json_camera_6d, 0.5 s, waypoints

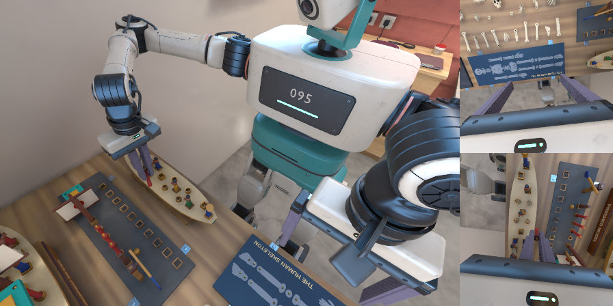R -238 56 612, -4 70 71, -64 53 -55, 13. L 153 183 353, -3 69 72, -78 -47 42, 128. Base. Camera 644, 3 -69 -72
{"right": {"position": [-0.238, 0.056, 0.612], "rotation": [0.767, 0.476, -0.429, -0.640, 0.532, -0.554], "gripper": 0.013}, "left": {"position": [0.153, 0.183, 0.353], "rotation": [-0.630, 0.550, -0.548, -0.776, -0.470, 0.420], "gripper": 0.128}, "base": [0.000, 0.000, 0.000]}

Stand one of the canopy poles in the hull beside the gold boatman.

{"right": {"position": [-0.208, 0.061, 0.646], "rotation": [0.767, 0.473, -0.432, -0.641, 0.540, -0.546], "gripper": 0.000}, "left": {"position": [0.153, 0.183, 0.353], "rotation": [-0.630, 0.549, -0.549, -0.776, -0.470, 0.421], "gripper": 0.128}, "base": [0.000, 0.000, 0.000]}
